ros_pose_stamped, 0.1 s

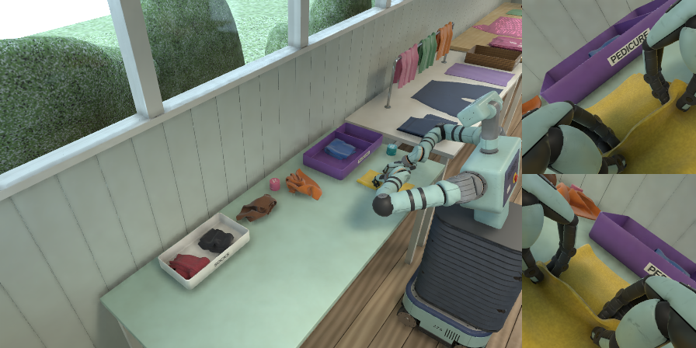R 473 4 17, 7 25 -97, 99 11 10, 8, tips 15 33 102, 18 52 104, 4 56 105. L 475 96 17, 7 -25 -97, -99 10 -9, 8, tips 13 -33 103, 18 -52 105, 4 -55 105. Base. Camera -105 1631 1267, 54 -59 -59, -76 -65 -5
right_pose: {position: {x: 0.4728, y: 0.0041, z: 0.0172}, orientation: {x: -0.658, y: -0.741, z: -0.118, w: 0.060}}
right_gripper: {position: 0.0077}
right_thumb: {thumb_x: 0.0151, thumb_y: 0.0334, thumb_z: 0.1024}
right_index: {index_x: 0.0181, index_y: 0.0517, index_z: 0.1045}
right_middle: {middle_x: 0.0036, middle_y: 0.0557, middle_z: 0.1047}
left_pose: {position: {x: 0.4751, y: 0.0962, z: 0.0168}, orientation: {x: 0.660, y: -0.740, z: 0.115, w: 0.058}}
left_gripper: {position: 0.0083}
left_thumb: {thumb_x: 0.0133, thumb_y: -0.0331, thumb_z: 0.1027}
left_index: {index_x: 0.0177, index_y: -0.0525, index_z: 0.1047}
left_middle: {middle_x: 0.0040, middle_y: -0.0555, middle_z: 0.1047}
base: {forward: 0.0000, left: 0.0000, turn_left: 0.000}

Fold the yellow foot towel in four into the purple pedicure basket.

right_pose: {position: {x: 0.4729, y: 0.0038, z: 0.0221}, orientation: {x: -0.659, y: -0.741, z: -0.115, w: 0.062}}
right_gripper: {position: 0.0000}
right_thumb: {thumb_x: 0.0149, thumb_y: 0.0452, thumb_z: 0.0975}
right_index: {index_x: 0.0172, index_y: 0.0433, index_z: 0.1014}
right_middle: {middle_x: 0.0036, middle_y: 0.0486, middle_z: 0.1026}
left_pose: {position: {x: 0.4747, y: 0.0969, z: 0.0217}, orientation: {x: 0.661, y: -0.740, z: 0.113, w: 0.060}}
left_gripper: {position: 0.0000}
left_thumb: {thumb_x: 0.0144, thumb_y: -0.0448, thumb_z: 0.0984}
left_index: {index_x: 0.0167, index_y: -0.0416, index_z: 0.1017}
left_middle: {middle_x: 0.0040, middle_y: -0.0488, middle_z: 0.1027}
base: {forward: -0.0001, left: -0.0002, turn_left: 0.000}
